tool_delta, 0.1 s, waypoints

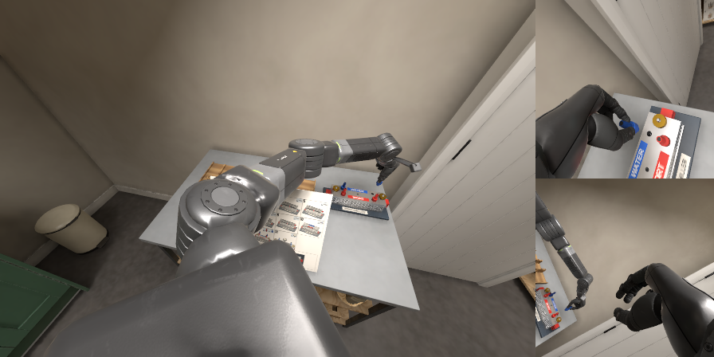R 459 119 79, 14 74 65, -40 -56 72, 14, tips 15 32 124, 24 61 126, 6 61 125, -10 40 66, -21 39 60. L 481 537 539, -1 100 0, -83 0 -55, 0, tips 16 -36 124, 16 -58 125, 7 -46 63, -10 -43 56, -22 -41 51. Base. Head 67 44. Camera 701, 0 70 71, 100 1 0

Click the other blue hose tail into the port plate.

R500500500500500500501t500499500i500500499r500500500l500500500 L500500531500500501501t501486495i502513496m500500500r500501500l500500500 B500500500 E498497
